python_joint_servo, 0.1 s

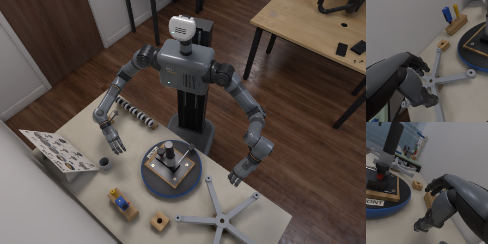R joints -7 41 1 93 -77 56 115, 500 -250 185, 19 44 -88, 66 60 45, 80, tips 16 -2 124, 28 94 125, 6 95 125, -17 95 121. L joints 7 48 21 113 68 -92 -18, 511 426 321, 0 0 -100, -86 50 1, 62, tips 17 -8 123, 27 -86 124, 6 -86 125, -16 -86 121. Torso joints 612. Base. Camera 1021 329 1516, -50 -18 -84, -33 94 -1
right.servo_j([-0.128, 0.715, 0.020, 1.626, -1.349, 0.969, 2.004])
right.gripper.move(0.080)
right.move_thumb(0.016, -0.002, 0.124)
right.move_index(0.028, 0.094, 0.125)
right.move_middle(0.006, 0.095, 0.125)
right.move_ring(-0.017, 0.095, 0.121)
left.servo_j([0.125, 0.846, 0.365, 1.965, 1.190, -1.612, -0.319])
left.gripper.move(0.062)
left.move_thumb(0.017, -0.008, 0.123)
left.move_index(0.027, -0.086, 0.124)
left.move_middle(0.006, -0.086, 0.125)
left.move_ring(-0.016, -0.086, 0.121)
torso.move(0.612)
base.move(0.000, 0.000, 0.000)

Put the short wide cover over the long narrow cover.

right.servo_j([-0.126, 0.723, 0.031, 1.597, -1.367, 0.918, 2.145])
right.move_thumb(0.016, -0.001, 0.124)
left.move_thumb(0.016, -0.008, 0.123)
left.move_index(0.027, -0.086, 0.125)
left.move_middle(0.006, -0.087, 0.125)
